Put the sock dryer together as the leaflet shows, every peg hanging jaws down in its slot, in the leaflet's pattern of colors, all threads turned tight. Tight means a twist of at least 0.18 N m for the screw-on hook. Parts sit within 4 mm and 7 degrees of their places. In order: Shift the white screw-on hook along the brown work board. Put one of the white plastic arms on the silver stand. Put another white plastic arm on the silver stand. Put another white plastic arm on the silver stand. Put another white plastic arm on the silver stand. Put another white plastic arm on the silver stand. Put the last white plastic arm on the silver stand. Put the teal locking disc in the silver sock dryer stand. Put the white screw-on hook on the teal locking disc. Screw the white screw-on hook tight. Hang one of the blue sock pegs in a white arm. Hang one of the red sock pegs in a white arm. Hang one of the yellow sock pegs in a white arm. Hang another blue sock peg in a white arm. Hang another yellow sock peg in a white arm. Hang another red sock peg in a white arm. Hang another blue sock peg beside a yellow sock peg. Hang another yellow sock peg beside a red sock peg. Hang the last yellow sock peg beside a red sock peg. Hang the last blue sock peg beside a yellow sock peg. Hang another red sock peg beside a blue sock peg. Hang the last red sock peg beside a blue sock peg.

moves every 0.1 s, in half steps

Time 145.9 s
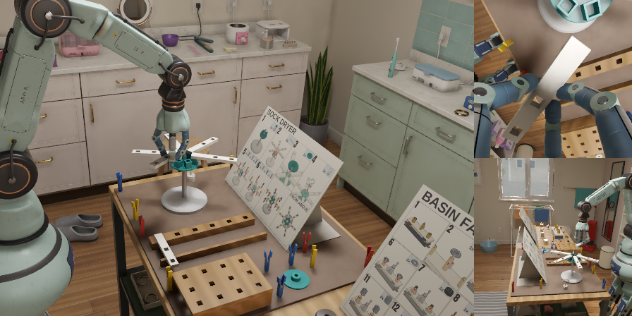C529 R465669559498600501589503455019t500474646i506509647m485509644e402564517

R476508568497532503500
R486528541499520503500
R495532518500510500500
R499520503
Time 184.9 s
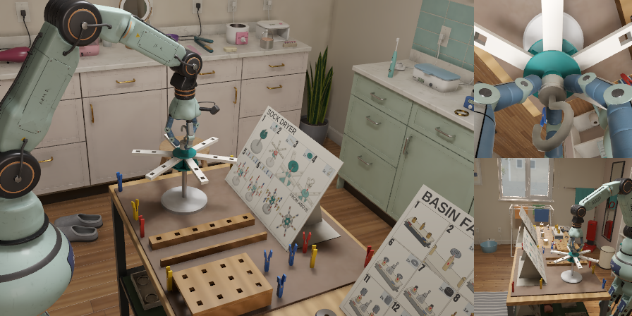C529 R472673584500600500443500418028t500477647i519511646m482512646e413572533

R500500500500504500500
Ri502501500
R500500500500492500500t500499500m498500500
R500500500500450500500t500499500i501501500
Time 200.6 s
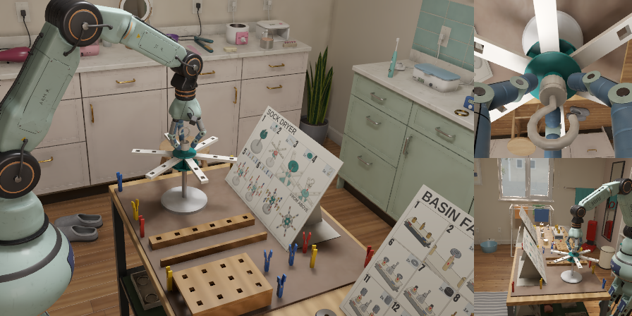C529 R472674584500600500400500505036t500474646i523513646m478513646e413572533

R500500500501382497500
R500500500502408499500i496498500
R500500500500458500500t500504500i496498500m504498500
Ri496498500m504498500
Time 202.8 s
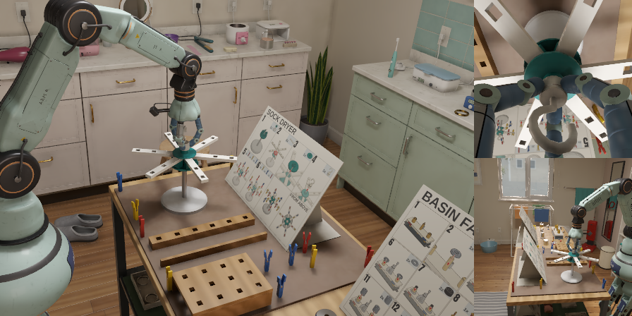C529 R472674584501600500529499596022t500481645i517508646m484511645e413572533

R502504499498602501500
R502504499500604500500
R502504499501602502500i467488478m527479479
R502504499501600502500
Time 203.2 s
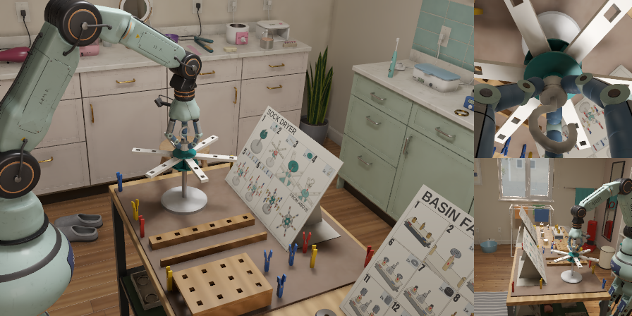C529 R472674584500600500588500548022t500481645i517508646m484511645e413572533

R502504499500602500500
R502504499500604500500
R502504499501602502500
R502504499501602502500
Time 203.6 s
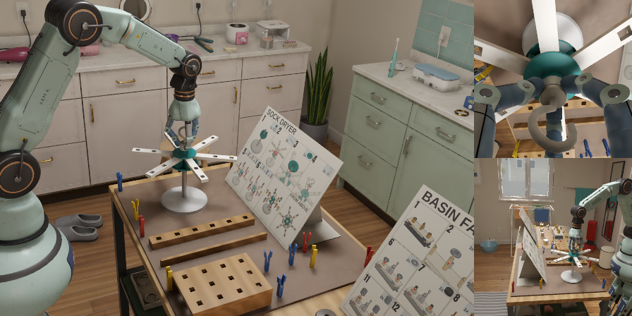C529 R472674584500600500596500473022t500481645i517507646m485511645e413572533

R502504499499602503500t500522488i466490478m526478479
R502504499498604501500
R500504500500588500500i464495477m523474479
R500500500500500500500i463498478m521472479
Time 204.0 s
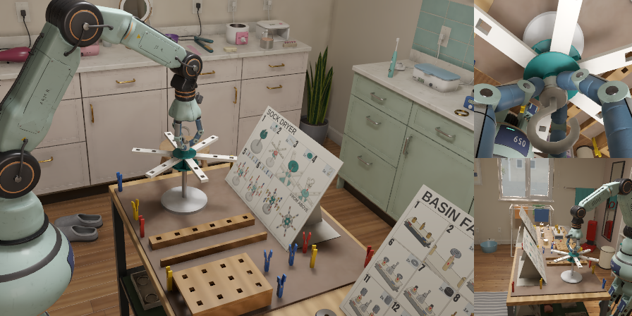C529 R472674584500600500554500416021t500482645i519501645m489516644e414572533

Ri463500478m520469479
hold
Rt501522488i464499478m521470479
hold
Rt501522488i463500478m521469478
hold
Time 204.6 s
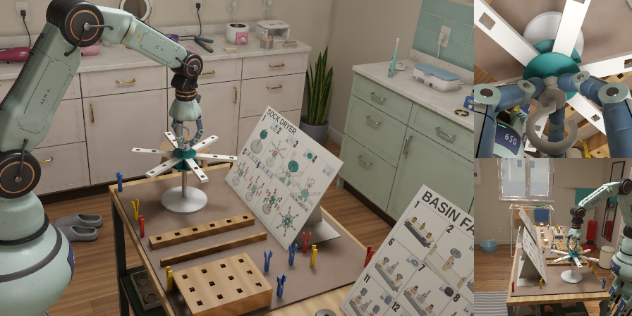C529 R472674584500600499567500425021t500482645i517504645m486513645e414572533

Rt501522488i463501478m521468478
hold
Rt501522488i463502479m521467478
hold
R499500498t501511495i479499490m515484490
R499498498t500500499i500499500m501500500
Rt500498500i502501500m498501500
R498498496t500496500i503503500m496501500
R498498496t500492500i507508500m491502500
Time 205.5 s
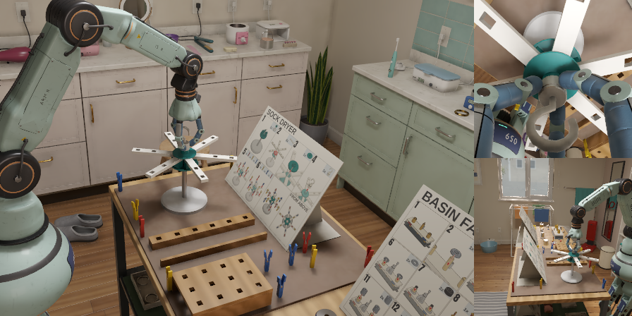C529 R472674584500600499566500425027t500478645i521504646m484515645e413572533

Rt500491501i508509501m491501501
Rt500494501i506510501
Ri502505501
Ri499502500m498499500
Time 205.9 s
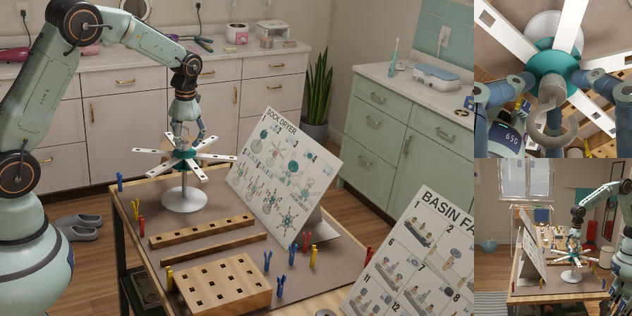C529 R472674584500600499566500425043t500470646i527514646m476516646e413572533

R498488501
R498466501i499500500
R500446500
R499434498
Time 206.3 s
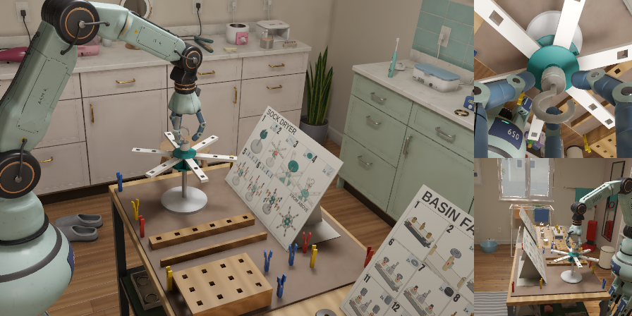C529 R472667584500600500566500425044t500470646i526515646m475515646e411570531

R496432500
R487438506500498500500
R465458516500494500500t500511500i490495500m509495500
R432480529500490500500
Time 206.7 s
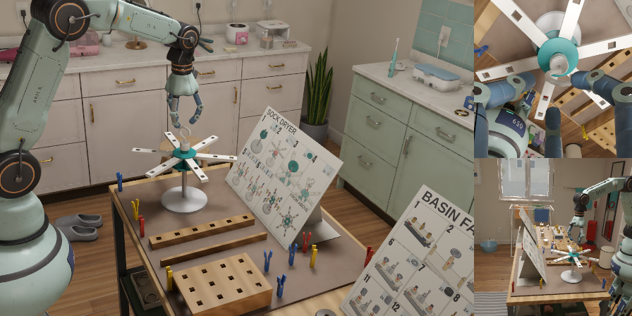C529 R468654585500600500567500426040t500472646i525514647m476514646e406568529

R408506544500488500500t500502499i496498498m503498499
R402528555501486502500t500510496i486492493m514492494
R409548561501486502500t500504499i495497498m505497498
R418562561501484502500t500513495i485491493m515491493
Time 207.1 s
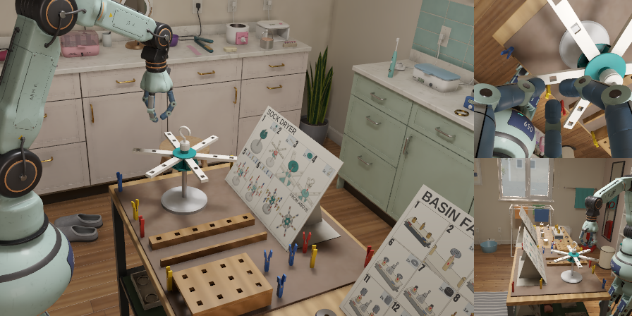C529 R448659596501600500575499433013t500484644i512507643m488507643e400566531

R421574553501482502500t500517491i480488487m520488486
R423584539501484502500t500499501i501501501m499500501
R422588513500484500500t500503500i495498498m506498498
R422588482502484499500t500491506i510507507m490507507
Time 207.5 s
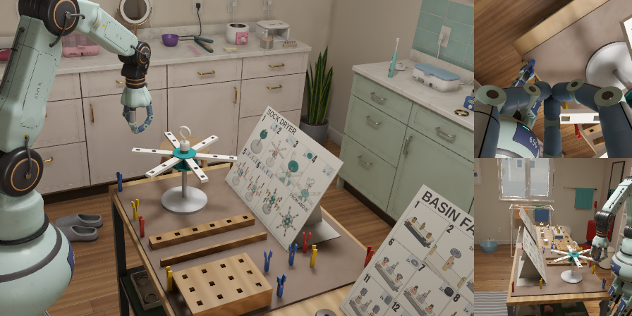C529 R431677604500600499583499444002t500489643i507503641m493503641e398569538

R429584464503484501500t500493504
R443582456503486501500
R459574463501490502500t500497501
R477558478500494500500
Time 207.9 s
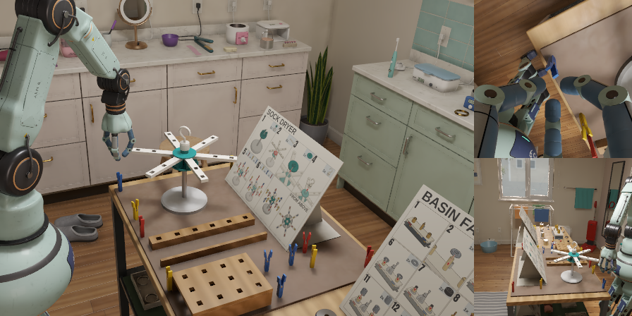C529 R418695596500600500588500453020t500482647i515509647m484509647e396569540

R491538491
R498516496
hold
hold
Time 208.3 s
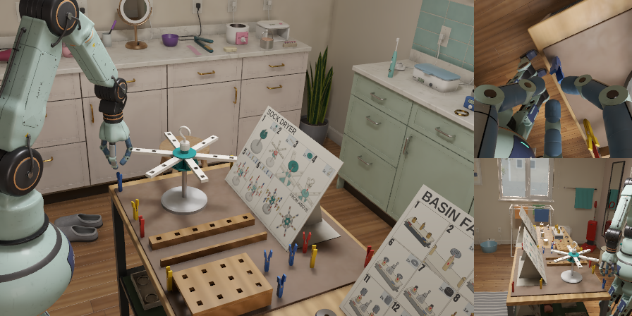C529 R417700595501600500589500453021t500482647i516509647m484509647e397570542

hold
R501510502501516502500
R503520503501536502500
R504530505500550500500
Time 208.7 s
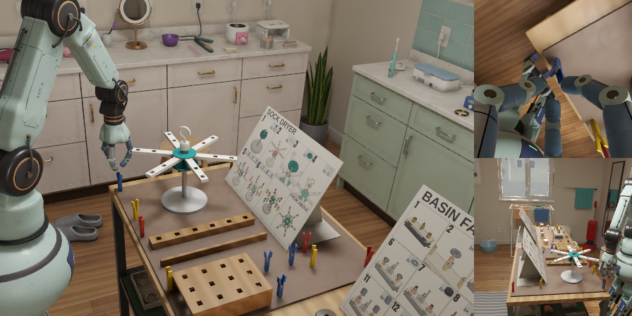C529 R417702595500600500582500442021t500482647i516509647m484509647e398571544

R504536505500552500500
R503540503500534500500
R501538502500514500500t500506500i495497500m505497500
R500522500500504500500
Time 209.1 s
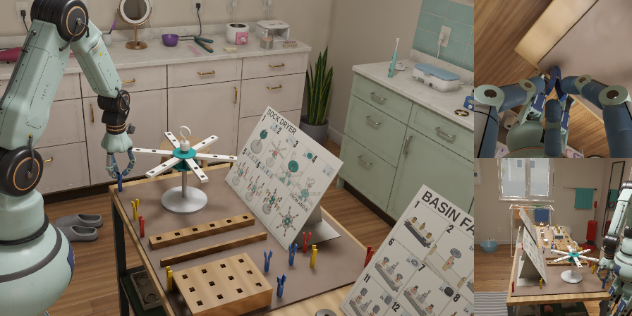C529 R417710596500600500564500423019t500483647i515509647m485509647e400575550

Rt500506500i495497500m505497500
Rt500506500i495497500m505497500
R500500500t500506500i495497500m506497500
Rt500502499m504498499
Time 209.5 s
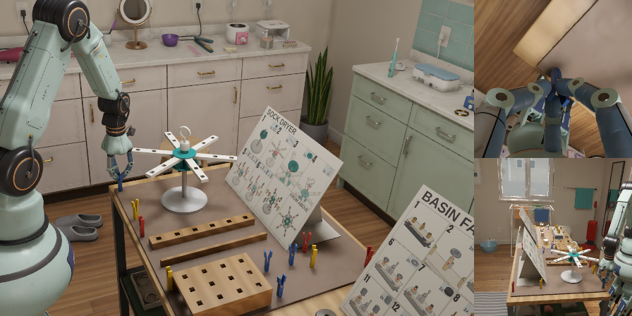C529 R417711596500600500564500423007t500490648i510506648m489506648e401576550

Rt500503497i494497496m506497496
Rt500504497
hold
hold
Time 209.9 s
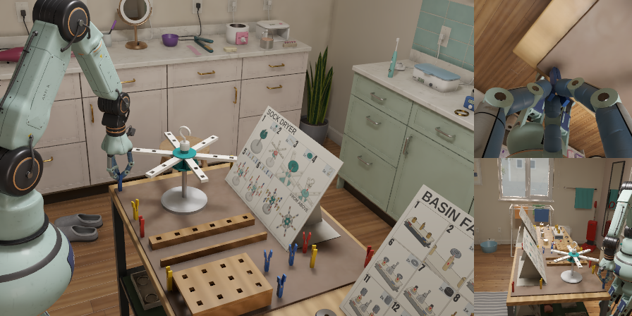C529 R417711596500600500564500423006t500490647i510505647m490505647e401576550

R500476500500496500500
R502450504500488500500
R510424517502470499500
R524410533502454499500
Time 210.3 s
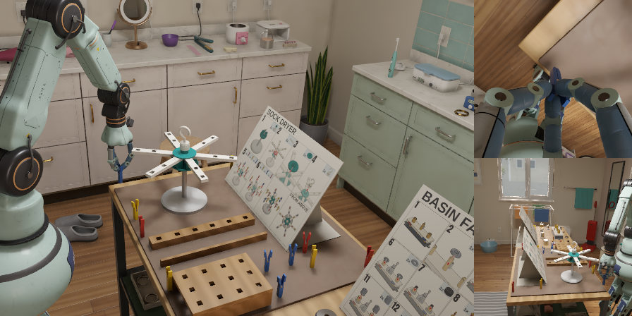C529 R418701598500600501572501431006t500490646i510506647m490506647e398572545

R548410542501442497500
R570416543501432497500
R582418527501428497500
R588418506501426497500
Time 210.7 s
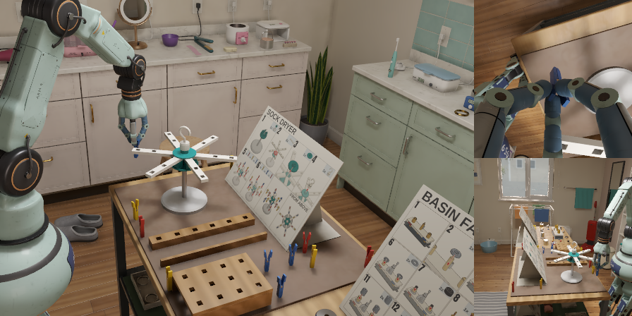C529 R432682606501600502596500473006t500490646i510506647m490506647e399570540

R593416493500422496500
R593418487500422496500
R596424483499424494500
R597434482499426494500
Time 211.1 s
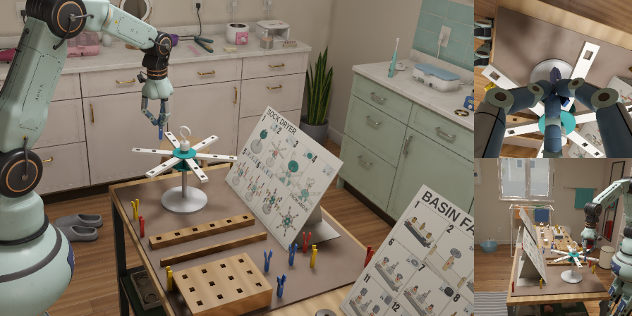C529 R453664603502600504595497530006t500490646i510506647m490506647e404569536

R608450486499428494500
R615470492499432494500
R606502501498440495500
R588528506498452496500
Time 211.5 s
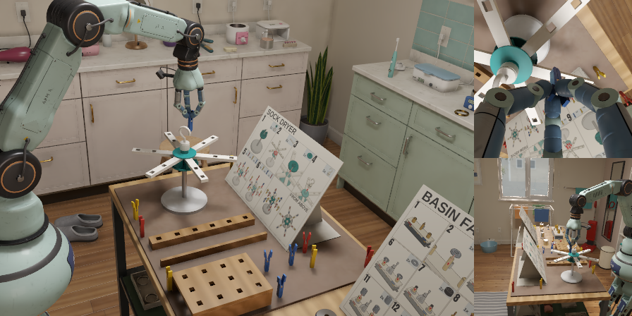C529 R477657601503600504568495573006t500490646i510506647m490506647e414575539

R553540507500470496500
R522538505500484496500
R505522502
R500508500
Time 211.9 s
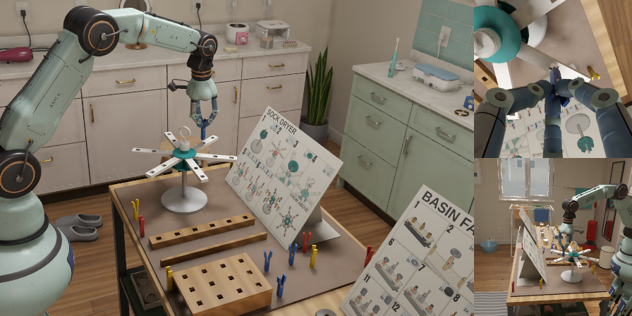C529 R484664602504600505556494583006t500490646i510506647m490506647e420580542

hold
hold
R500504500
R502508499500502500500
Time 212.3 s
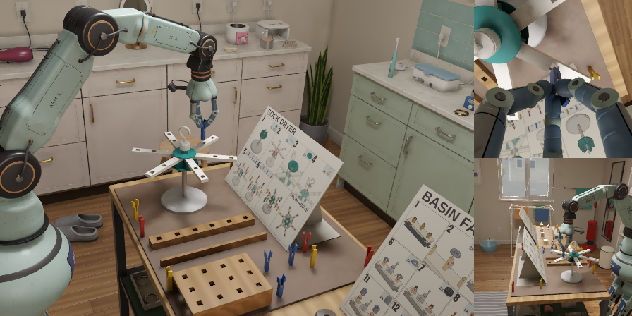C529 R484665602504600505556494583006t500490646i510506647m490506647e420580542

R502512499
R500512500502502499500
R500512500
R500512500
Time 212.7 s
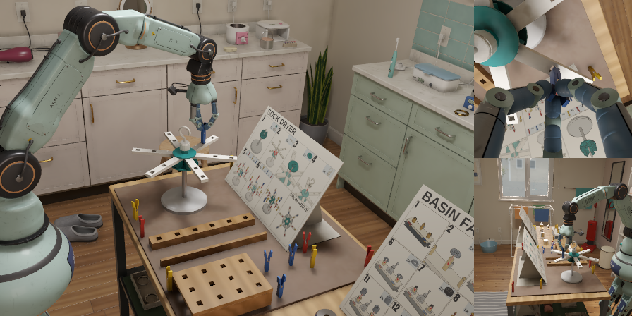C529 R484667602504600505557493582006t500490646i510506647m490506647e420580542

R500510500
hold
hold
hold
